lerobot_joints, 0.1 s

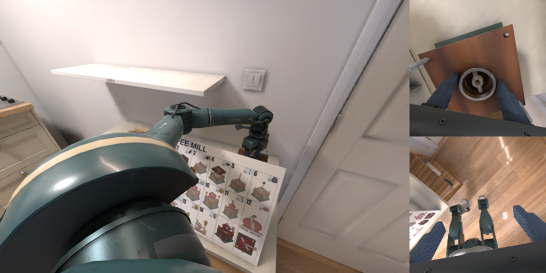R joints 136 36 -104 99 -52 98 -118, 391 -143 418, 0 0 -100, 0 -100 0, 110. L joints 73 55 -77 79 -100 86 117, 520 376 107, 1 0 -100, 100 6 1, 62. Torso joints 413. Base. Head 57 34. Camera 77 74 559, 45 69 -56, 84 -54 0
{"right_j1.pos": 135.8, "right_j2.pos": 35.9, "right_j3.pos": -104.3, "right_j4.pos": 99.4, "right_j5.pos": -51.8, "right_j6.pos": 97.8, "right_j7.pos": -118.5, "right_grip.pos": 100, "left_j1.pos": 72.7, "left_j2.pos": 55.4, "left_j3.pos": -77.1, "left_j4.pos": 79.1, "left_j5.pos": -99.7, "left_j6.pos": 86.4, "left_j7.pos": 116.6, "left_grip.pos": 57, "t1.pos": 413.2, "forward.pos": 0.0, "left.pos": 0.0, "turn_left.pos": 0.0, "pan.pos": 57.2, "tilt.pos": 34.3}

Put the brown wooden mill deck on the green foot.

{"right_j1.pos": 135.8, "right_j2.pos": 35.9, "right_j3.pos": -104.3, "right_j4.pos": 99.4, "right_j5.pos": -51.8, "right_j6.pos": 97.8, "right_j7.pos": -118.5, "right_grip.pos": 100, "left_j1.pos": 72.7, "left_j2.pos": 55.3, "left_j3.pos": -77.1, "left_j4.pos": 79.0, "left_j5.pos": -99.7, "left_j6.pos": 86.5, "left_j7.pos": 116.6, "left_grip.pos": 64, "t1.pos": 413.1, "forward.pos": 0.1, "left.pos": 0.0, "turn_left.pos": 0.0, "pan.pos": 57.2, "tilt.pos": 34.3}
